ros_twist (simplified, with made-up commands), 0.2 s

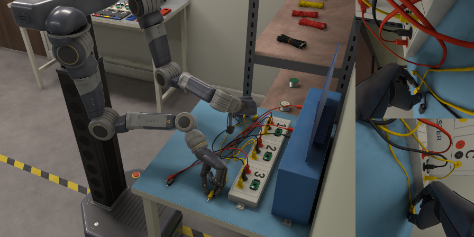R 548 -224 13, 12 -66 -74, 98 19 -1, 8, tips 15 30 124, 15 63 125, 6 43 74, -10 40 66, -21 40 59. L 508 213 13, -32 58 -74, -87 -49 0, 4, tips 15 -33 124, 16 -60 124, 6 -43 72, -10 -41 64, -21 -40 58. Base. Camera 850 -964 896, -39 70 -59, 89 45 -5

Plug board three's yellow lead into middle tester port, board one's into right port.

right_twist: {linear: {x: 0.004, y: 0.005, z: 0.000}, angular: {x: -0.01, y: 0.00, z: -0.39}}
right_gripper: {position: 0.008}
right_thumb: {thumb_x: 0.000, thumb_y: 0.000, thumb_z: 0.000}
right_index: {index_x: 0.000, index_y: 0.000, index_z: 0.000}
right_middle: {middle_x: 0.000, middle_y: 0.000, middle_z: 0.000}
right_ring: {ring_x: 0.000, ring_y: 0.000, ring_z: 0.000}
right_little: {little_x: 0.000, little_y: 0.000, little_z: 0.000}
left_twist: {linear: {x: 0.000, y: -0.002, z: 0.001}, angular: {x: 0.00, y: 0.00, z: 0.00}}
left_gripper: {position: 0.005}
left_thumb: {thumb_x: 0.001, thumb_y: -0.008, thumb_z: -0.002}
left_index: {index_x: 0.000, index_y: 0.000, index_z: 0.000}
left_middle: {middle_x: 0.000, middle_y: 0.000, middle_z: 0.000}
left_ring: {ring_x: 0.000, ring_y: 0.000, ring_z: 0.000}
left_little: {little_x: 0.000, little_y: 0.000, little_z: 0.000}
cmd_vel: {linear: {x: 0.000, y: 0.000}, angular: {z: 0.00}}
